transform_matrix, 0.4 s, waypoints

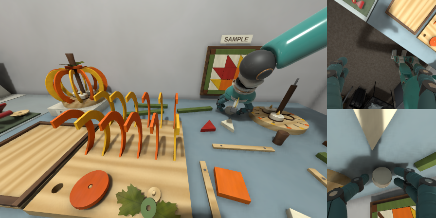R 442 -482 5, 36 -44 -82, 84 54 8, 48, tips 0 -33 146, 12 32 147, -12 32 146. L 299 371 316, 0 0 -100, 0 -100 0, 126, tips 0 75 145, 12 -74 147, -12 -74 147. Base. Head -25 29. Camera 190 -39 234, 79 -37 -48, -43 -90 0
right matrix: -0.410 0.837 0.361 0.442 0.719 0.541 -0.436 -0.482 -0.560 0.080 -0.824 0.005; gripper: 0.048; thumb: 0.000 -0.033 0.146; index: 0.012 0.032 0.147; middle: -0.012 0.032 0.146
left matrix: 1.000 0.003 0.004 0.299 0.003 -1.000 -0.002 0.371 0.004 0.002 -1.000 0.316; gripper: 0.126; thumb: 0.000 0.075 0.145; index: 0.012 -0.074 0.147; middle: -0.012 -0.074 0.147
base: 0.000 0.000 0.000
head: -0.441 0.499

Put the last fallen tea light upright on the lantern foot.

right matrix: -0.437 0.862 0.259 0.443 0.801 0.503 -0.325 -0.484 -0.410 0.065 -0.910 0.005; gripper: 0.049; thumb: 0.000 -0.034 0.146; index: 0.012 0.033 0.147
